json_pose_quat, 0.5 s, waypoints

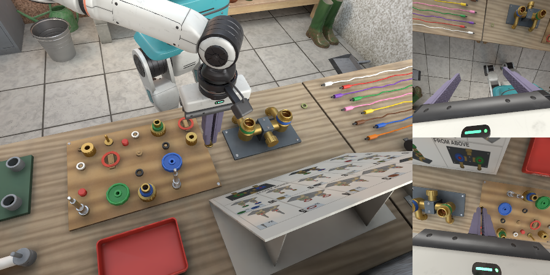R 524 -244 945, 0 0 -100, -28 -96 0, 5. L 341 228 1179, 0 0 -100, 0 -100 0, 128. Base. Camera 771 -459 1429, -43 36 -83, 57 82 6
{"right": {"position": [0.524, -0.244, 0.945], "rotation": [0.001, -0.990, 0.143, -0.001], "gripper": 0.005}, "left": {"position": [0.341, 0.228, 1.179], "rotation": [0.000, 1.000, 0.000, 0.000], "gripper": 0.128}, "base": [0.000, 0.000, 0.000]}

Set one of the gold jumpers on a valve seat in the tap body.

{"right": {"position": [0.560, -0.057, 1.006], "gripper": 0.000}}
